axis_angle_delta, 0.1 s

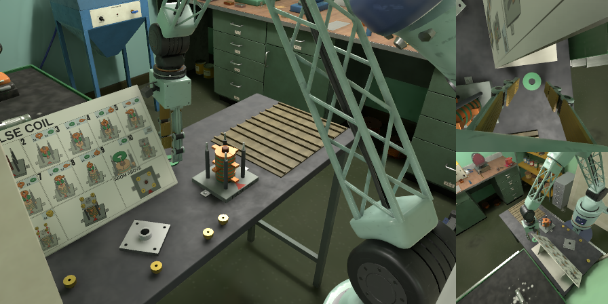R 733 -243 43, 3 6 -100, 88 -47 0, 75. Base. Camera 57 509 693, 44 -71 -55, -85 -53 0

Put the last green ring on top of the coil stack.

position: 0.0 0.0 -0.4; rotation: 0.00 0.00 1.00 5.5; gripper: 7.4
base: 0.0 0.0 0.0
